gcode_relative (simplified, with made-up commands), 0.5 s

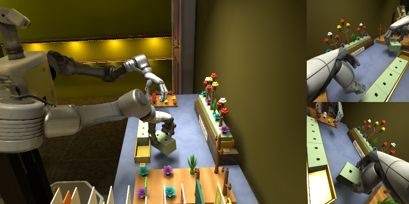R 654 -190 90, 8 1 -100, 78 62 7, 46, tips 13 18 134, 26 81 136, 7 81 135, -11 46 60. L 630 140 112, -9 -41 -91, -92 39 -9, 62, tips 12 -12 134, 25 -89 136, 7 -90 135, -11 -44 71. Base. Camera 640 -918 586, -2 91 -42, 100 0 -5

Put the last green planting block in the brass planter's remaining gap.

T1 G91 G1 X-45.1 Y11.3 Z12.3 A1.8 B-1.5 C-19.3 S31.6
T2 G91 G1 X0.0 Y0.0 Z0.0 A0.0 B0.0 C0.0 S61.9
